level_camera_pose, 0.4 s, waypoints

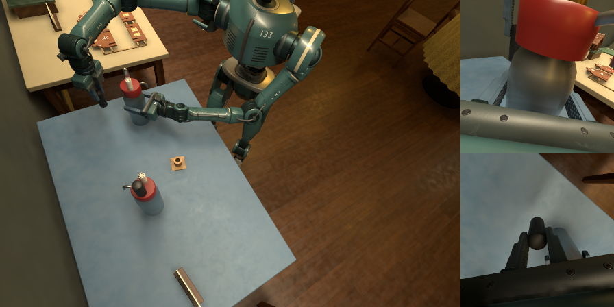R -397 733 598, 0 100 0, 20 1 98, 28. L -288 784 624, -96 8 26, 26 0 97, 79. Base. Camera 1768, 13 88 46, 99 -15 0
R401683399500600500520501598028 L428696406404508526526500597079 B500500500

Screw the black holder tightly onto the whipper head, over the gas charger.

R410657394500600500441500581018 L428696406404509526526501597068
